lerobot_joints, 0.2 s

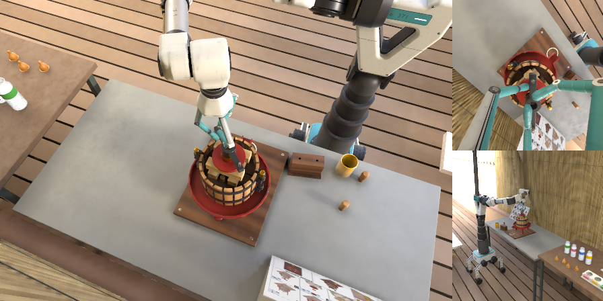R joints 132 73 -123 100 -79 94 100, 461 -391 326, 1 0 -100, -25 97 0, 9, tips 0 -2 200, 14 8 146, -14 8 146. Torso joints 346. Base. Camera 885 -205 1091, -45 -17 -88, -32 95 -2
{"j1.pos": 132.4, "j2.pos": 73.2, "j3.pos": -122.6, "j4.pos": 100.5, "j5.pos": -78.7, "j6.pos": 93.6, "j7.pos": 99.9, "grip.pos": 5, "thumb_x.pos": 0.0, "thumb_y.pos": -1.9, "thumb_z.pos": 200.4, "index_x.pos": 13.5, "index_y.pos": 7.8, "index_z.pos": 146.0, "middle_x.pos": -13.9, "middle_y.pos": 7.9, "middle_z.pos": 146.1, "t1.pos": 345.7, "forward.pos": 0.0, "left.pos": 0.0, "turn_left.pos": 0.0}

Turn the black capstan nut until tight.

{"j1.pos": 133.2, "j2.pos": 71.3, "j3.pos": -123.3, "j4.pos": 106.6, "j5.pos": -77.1, "j6.pos": 92.3, "j7.pos": 107.2, "grip.pos": 5, "thumb_x.pos": 0.0, "thumb_y.pos": -0.8, "thumb_z.pos": 200.3, "index_x.pos": 13.7, "index_y.pos": 8.2, "index_z.pos": 146.5, "middle_x.pos": -14.1, "middle_y.pos": 7.8, "middle_z.pos": 145.9, "t1.pos": 346.9, "forward.pos": -0.1, "left.pos": 0.0, "turn_left.pos": 0.0}
